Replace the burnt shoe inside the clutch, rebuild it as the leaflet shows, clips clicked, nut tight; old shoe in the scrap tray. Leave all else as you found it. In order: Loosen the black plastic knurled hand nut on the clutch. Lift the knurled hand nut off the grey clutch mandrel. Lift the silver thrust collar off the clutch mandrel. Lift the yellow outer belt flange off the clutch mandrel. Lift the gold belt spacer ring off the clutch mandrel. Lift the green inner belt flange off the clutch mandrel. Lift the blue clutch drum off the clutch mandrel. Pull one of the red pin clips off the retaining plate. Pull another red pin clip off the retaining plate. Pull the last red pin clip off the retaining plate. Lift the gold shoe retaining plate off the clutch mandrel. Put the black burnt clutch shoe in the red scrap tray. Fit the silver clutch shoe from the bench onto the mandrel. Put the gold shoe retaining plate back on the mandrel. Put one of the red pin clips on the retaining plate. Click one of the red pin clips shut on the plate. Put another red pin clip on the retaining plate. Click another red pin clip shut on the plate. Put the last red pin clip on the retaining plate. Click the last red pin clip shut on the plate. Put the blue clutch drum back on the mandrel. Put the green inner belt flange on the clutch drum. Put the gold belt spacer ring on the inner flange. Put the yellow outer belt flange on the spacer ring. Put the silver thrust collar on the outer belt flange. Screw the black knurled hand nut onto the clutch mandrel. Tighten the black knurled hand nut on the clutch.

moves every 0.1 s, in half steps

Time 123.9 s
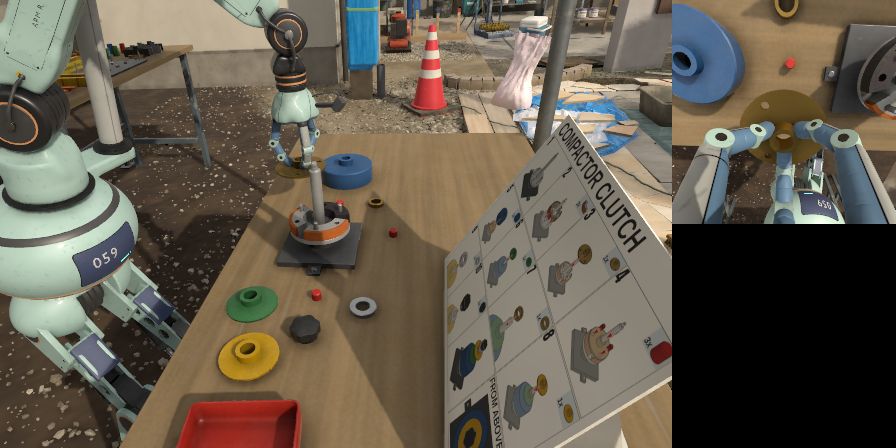C532 R474601462500600500441499419026t500479646i517510645m481511646e406483448

R499586502
R498578499
R500566500
R500550500
R500532500
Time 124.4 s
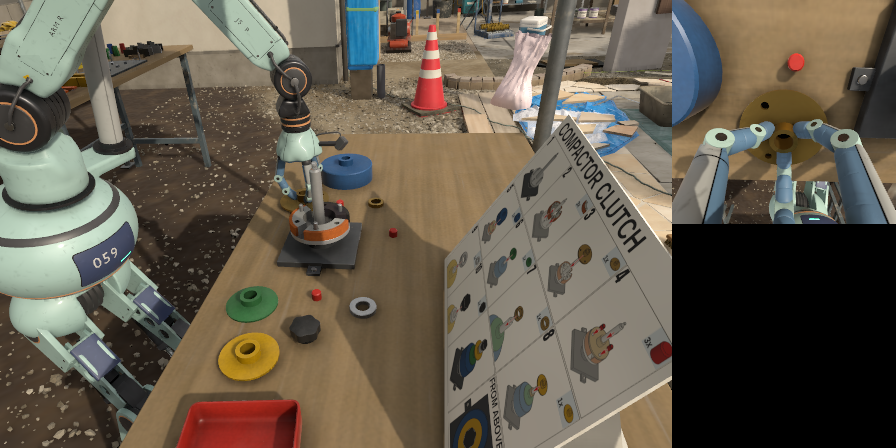C532 R474620462500600500441500419026t500479646i517510645m481511646e416492450

R500518500
R500506500
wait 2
R498504499t500506498i493496497m507495497
Rt500500501i499500500m501500500
Rt500498500i502501500m498501500
Rt500496500i503502500m496502500
Rt500492500i507504500m493504500
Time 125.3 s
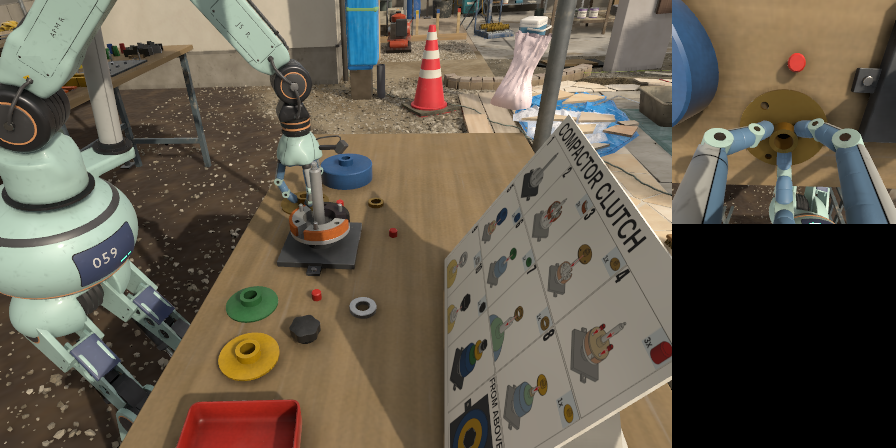C532 R474621462500600500441500419029t500478646i519511645m480512645e417493450

Rt500490501i508505501m492504501
Rt500490501i509505501m491505501
Rt500492501i508504501m492504502
R500498500t500494501i507504501
R500486500i504502501
